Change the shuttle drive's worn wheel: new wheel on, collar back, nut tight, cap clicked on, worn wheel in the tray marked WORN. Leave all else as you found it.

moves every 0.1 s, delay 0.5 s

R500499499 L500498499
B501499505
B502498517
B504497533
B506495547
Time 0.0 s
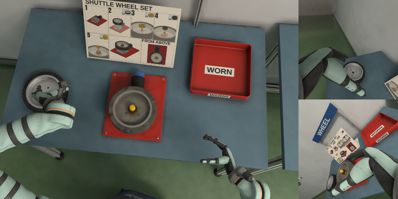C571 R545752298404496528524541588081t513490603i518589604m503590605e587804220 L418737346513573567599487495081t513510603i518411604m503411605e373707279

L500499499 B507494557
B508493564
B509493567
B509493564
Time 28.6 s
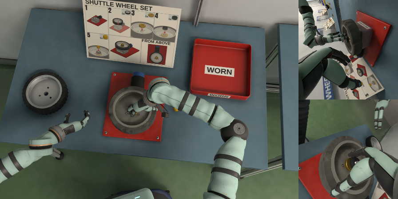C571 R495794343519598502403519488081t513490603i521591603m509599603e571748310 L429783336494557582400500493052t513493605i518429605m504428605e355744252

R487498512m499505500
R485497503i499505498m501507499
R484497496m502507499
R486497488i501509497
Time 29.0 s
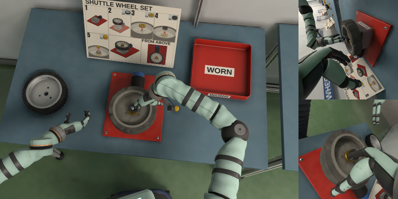C571 R499794350518598502403518487081t513490603i521587605m507583606e571749310 L429783336494557582400500493052t513493605i518429605m504428605e355744252

R488497481i502511496
R488497479i504512496
R488497480i508509497
R494497487i506504499
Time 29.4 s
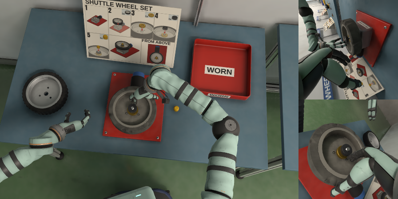C571 R494794356519598501403519488081t513490603i518583606m505587606e564749313 L429783337494557582400500493052t513493605i518429605m504428605e355744252

Ri503498501
Ri501495502
Ri500495502
Ri499497501
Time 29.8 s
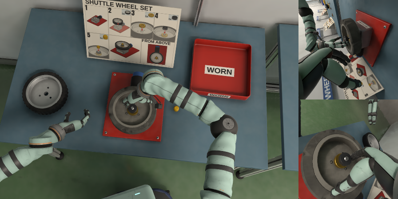C571 R488794350519598502402519489081t513490603i517593603m505591605e562748313 L428783337494557582400500493052t513493605i518429605m504428605e354744252

hold
hold
R501498498
R501498499
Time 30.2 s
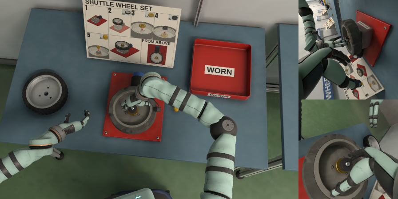C571 R487794348519598502403519488081t513490603i521591604m506590605e562749313 L429783336494557582400500493052t513493605i518429605m504428605e355744252

hold
hold
hold
hold
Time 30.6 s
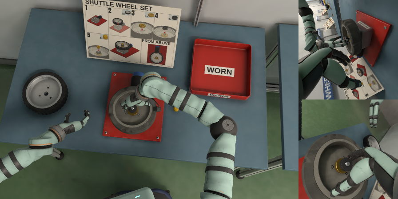C571 R487794348519598502403519488081t513490603i520589604m506590605e562748313 L429783336494557582400500493052t513493605i518429605m504428605e355744252

R499500498500503503500t500507501i500494501m500497500
R496502498500507507500t500512501i500488501m500491500
R495504498500509509500t500515501i500485501m500488500
R495504498500509510500t500512500i500488500m500488500
R495503498500508509500t500505500i500495500m500488500
